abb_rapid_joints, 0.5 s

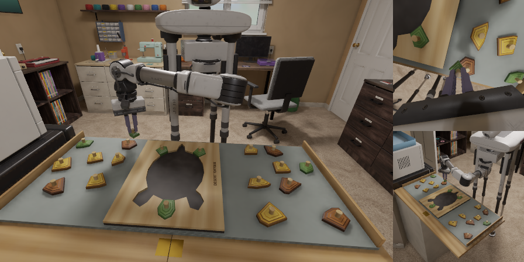R joints -6 100 78 122 76 94 44, 458 -332 94, 0 -1 -100, 30 -95 1, 13. Torso joints 512. Base. Camera 1147 -193 449, -86 14 -48, 16 99 1
MoveAbsJ [-5.9,99.5,78.1,122.1,75.6,94.3,44.5], vmax, fine, tool0;
g_MoveTo 12.7;
Set_torso [511.8];
Set_base [0.0,0.0,0.0];

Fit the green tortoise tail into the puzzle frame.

MoveAbsJ [-32.1,95.4,73.0,134.9,73.6,97.8,104.7], vmax, fine, tool0;
g_MoveTo 0.0;
Set_base [0.1,0.1,0.0];
